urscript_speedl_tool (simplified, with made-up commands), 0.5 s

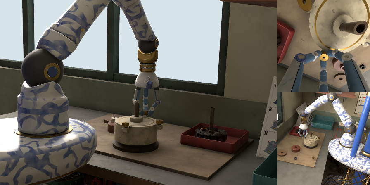R 38 352 1490, 1 100 0, -90 0 43, 18, tips 0 -16 147, 16 8 146, -16 8 147. Base. Camera 473, 1 19 98, 100 -3 0

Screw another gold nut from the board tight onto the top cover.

speedl(in_tool([-0.007, -0.005, -0.002, 0.00, 0.00, 0.00]), a=5)
rq_move(212)
set_thumb([0.000, -0.034, 0.014])
set_index([0.038, 0.020, 0.019])
set_middle([-0.036, 0.018, 0.017])
set_base([0.000, 0.000, 0.000])
